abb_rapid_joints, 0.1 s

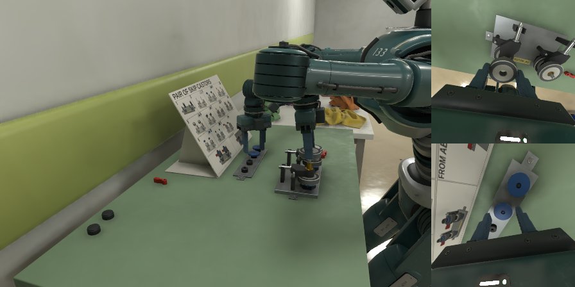R joints 91 25 -105 93 -89 75 -63, 469 -82 893, 0 0 -100, -76 -65 0, 53. L joints 100 38 -99 134 102 -82 95, 267 106 972, -14 0 -99, 1 -100 0, 56. Torso joints 400. Base. Camera 213 946 1290, 34 -88 -34, -94 -35 -4
T_ROB_R: MoveAbsJ [91.3,25.0,-105.1,92.6,-89.4,75.3,-63.1], vmax, fine, tool0;
T_ROB_R: g_MoveTo 52.6;
T_ROB_L: MoveAbsJ [99.6,38.1,-98.7,134.1,101.6,-82.2,94.7], vmax, fine, tool0;
T_ROB_L: g_MoveTo 56.2;
Set_torso [399.9];
Set_base [0.0,0.0,0.0];

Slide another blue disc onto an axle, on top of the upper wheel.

T_ROB_R: MoveAbsJ [90.1,24.7,-105.7,92.1,-90.5,74.3,-63.1], vmax, fine, tool0;
T_ROB_L: MoveAbsJ [98.5,38.1,-99.7,134.2,99.6,-81.5,94.8], vmax, fine, tool0;
T_ROB_L: g_MoveTo 46.3;
Set_base [-0.2,-0.1,0.0];
